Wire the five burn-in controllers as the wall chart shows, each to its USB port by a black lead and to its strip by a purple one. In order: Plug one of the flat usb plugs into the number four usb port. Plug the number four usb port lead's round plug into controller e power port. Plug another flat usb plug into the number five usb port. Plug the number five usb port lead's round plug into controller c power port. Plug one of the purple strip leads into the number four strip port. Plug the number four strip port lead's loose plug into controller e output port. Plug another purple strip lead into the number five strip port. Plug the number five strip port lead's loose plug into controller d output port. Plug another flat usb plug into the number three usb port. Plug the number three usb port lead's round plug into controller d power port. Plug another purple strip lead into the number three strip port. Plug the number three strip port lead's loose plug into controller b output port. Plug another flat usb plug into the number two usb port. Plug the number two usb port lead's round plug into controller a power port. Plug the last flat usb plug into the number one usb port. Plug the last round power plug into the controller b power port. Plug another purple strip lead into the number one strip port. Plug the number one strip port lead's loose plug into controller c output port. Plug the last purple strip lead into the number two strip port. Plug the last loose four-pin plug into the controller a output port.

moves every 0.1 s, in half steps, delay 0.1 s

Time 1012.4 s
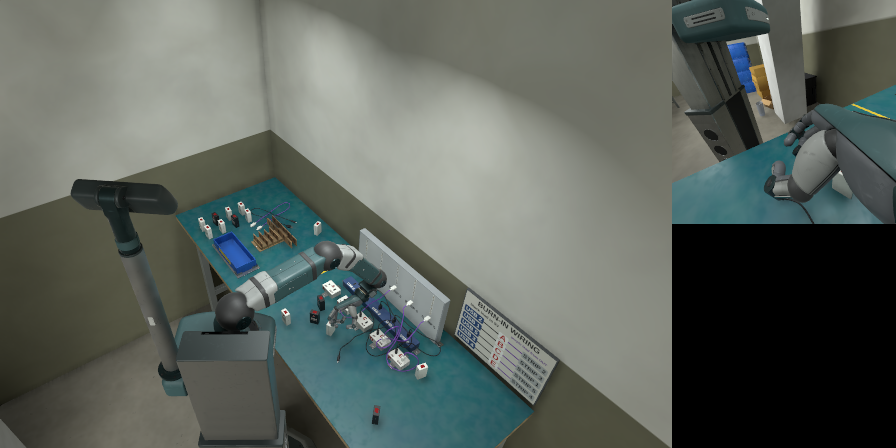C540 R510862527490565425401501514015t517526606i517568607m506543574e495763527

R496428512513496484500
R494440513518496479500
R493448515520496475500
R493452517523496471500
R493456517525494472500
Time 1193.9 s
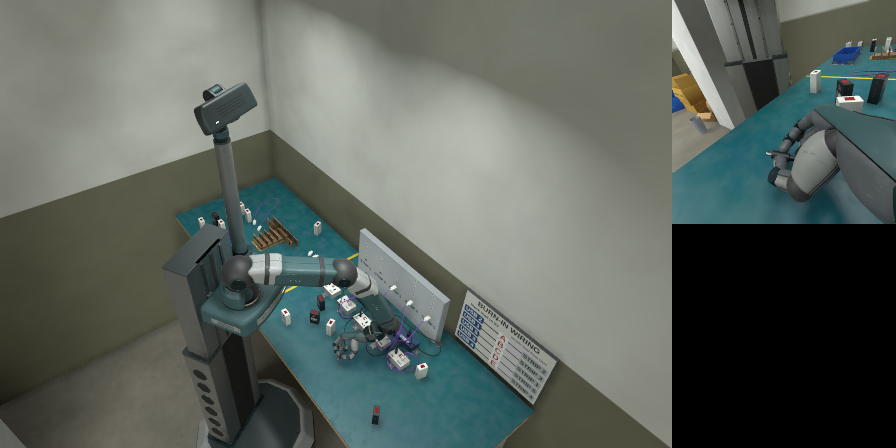C540 R509895517457567440421504562000t518534607i519554609m506544566e510785526

R500432524505492472500t501514491i504484488m500501497
R502424527505492468500
R502426525506494466500t501517490i504481486
R502434523504496466500t502519488i505479484
R506448523502500466500t501516490i504482486m500500499
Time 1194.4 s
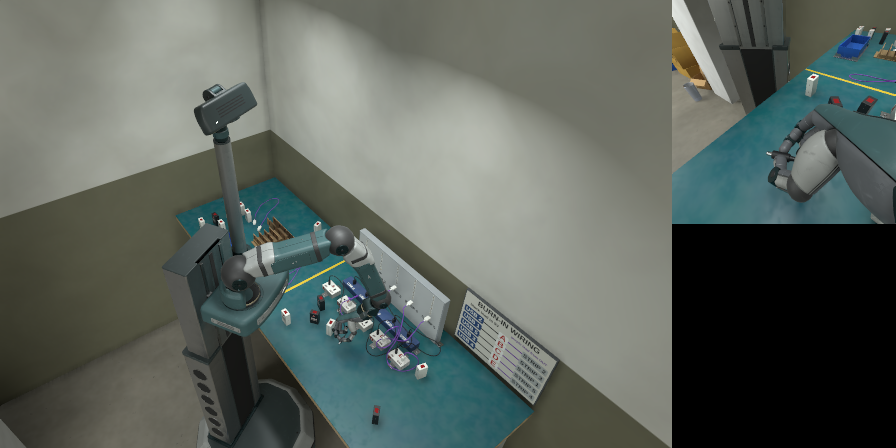C540 R510877524482578441422525557001t518534607i519554609m506545563e504752532

R511460522499506467500t501513492i503485489
R513470522499510467500
R515476521499512467500
R514478523502512466500
R514478523502514466500
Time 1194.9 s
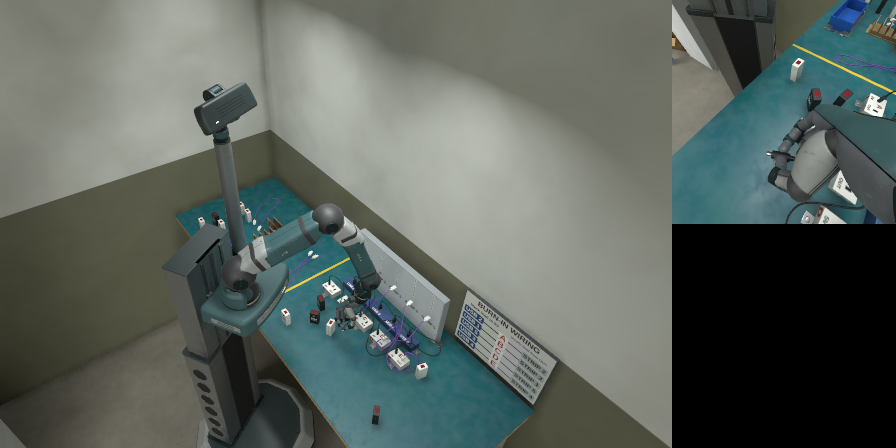C540 R514869530502580441438548562001t518534607i519554610m506545563e495736535

R513478522504514466500
R513480522505514468500
R513480522507514469500
R512480524507516469500
R512478524509516469500
